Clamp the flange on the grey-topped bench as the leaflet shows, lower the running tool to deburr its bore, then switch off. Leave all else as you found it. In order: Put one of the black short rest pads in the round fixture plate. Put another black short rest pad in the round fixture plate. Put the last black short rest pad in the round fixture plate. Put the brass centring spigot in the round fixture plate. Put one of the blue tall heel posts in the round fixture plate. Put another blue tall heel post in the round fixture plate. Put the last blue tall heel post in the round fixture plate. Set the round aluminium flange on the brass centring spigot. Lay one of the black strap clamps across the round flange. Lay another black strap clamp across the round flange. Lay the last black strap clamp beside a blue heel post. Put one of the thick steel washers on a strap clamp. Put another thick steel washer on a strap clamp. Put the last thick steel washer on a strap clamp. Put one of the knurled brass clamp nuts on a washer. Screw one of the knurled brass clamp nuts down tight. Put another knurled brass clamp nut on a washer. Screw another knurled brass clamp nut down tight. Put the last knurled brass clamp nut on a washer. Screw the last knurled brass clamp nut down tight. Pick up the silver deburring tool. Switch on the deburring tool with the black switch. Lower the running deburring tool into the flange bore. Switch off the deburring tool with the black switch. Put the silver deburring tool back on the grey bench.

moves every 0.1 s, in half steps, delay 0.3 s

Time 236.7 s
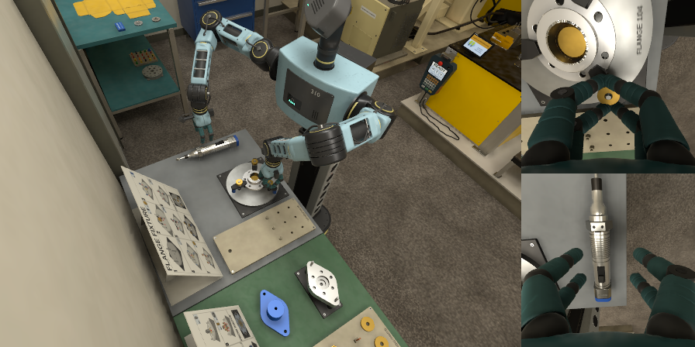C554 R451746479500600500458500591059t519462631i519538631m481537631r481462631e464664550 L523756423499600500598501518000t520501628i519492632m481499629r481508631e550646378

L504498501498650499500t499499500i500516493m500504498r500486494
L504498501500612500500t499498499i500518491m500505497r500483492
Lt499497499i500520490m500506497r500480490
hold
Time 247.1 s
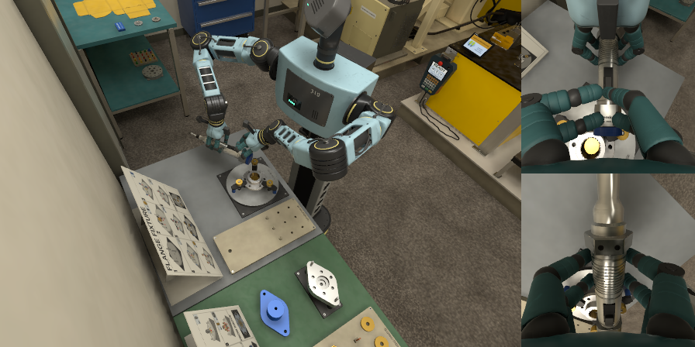C554 R469743460500600501543500590030t519477630i519524631m481524631r481477630e455677534 L492731450435570530543500590000t501500632i519487605m481488605r481512605e553653373

L504514501502500501500
L504526501
L502532501
L499528502
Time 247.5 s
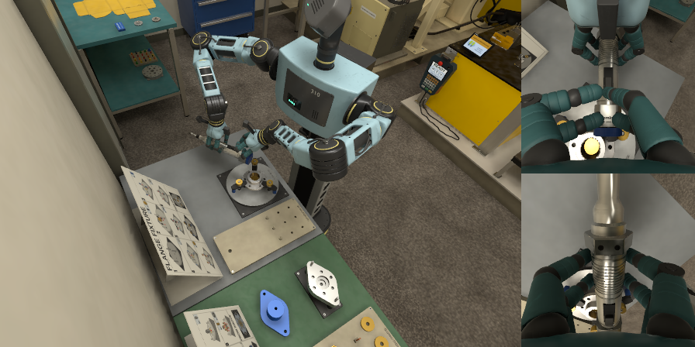C554 R469743460500600500543500590030t519477630i519524631m481524631r481477630e455677534 L492731450435570531543500590000t501500632i519487605m481488605r481512605e553654373

L493518505e496534502
L487508510e495532503
Rt500522492i500464482m500463481 L483502512e492524506
L478498511e487508513
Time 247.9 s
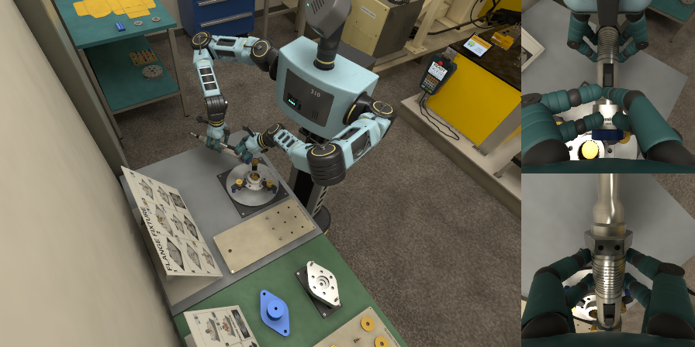C554 R469743460500600500543500590030t519477630i519524631m481524631r481477630e455677534 L491736450435569531543500590000t501500632i519487605m481488605r481512605e553659372

L482498509
L491496505
L504480501
L513466497
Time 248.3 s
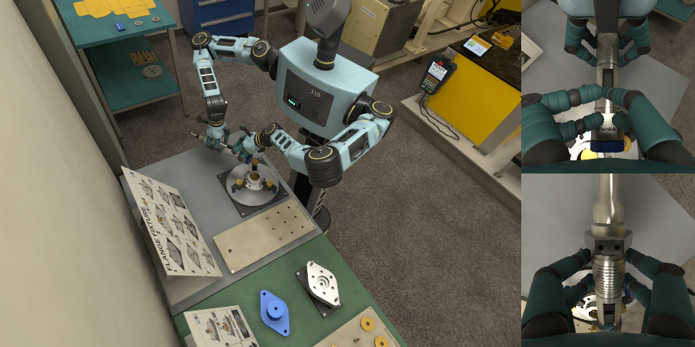C554 R469743460500600500543500590030t519477630i519524631m481524631r481477630e455677534 L488736452435570531543500590000t501500632i519487605m481488605r481512605e551661374

L514466496
hold
hold
hold
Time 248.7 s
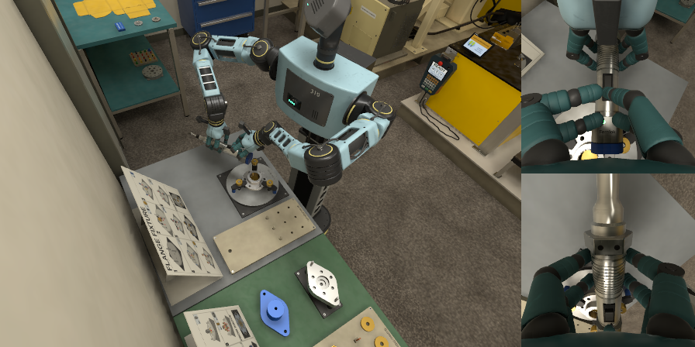C554 R469743460500600500543500590030t519477630i519524631m481524631r481477630e455677534 L488733452435569531543500590000t501500632i519487605m481488605r481512605e552659373

hold
hold
hold
L518494478
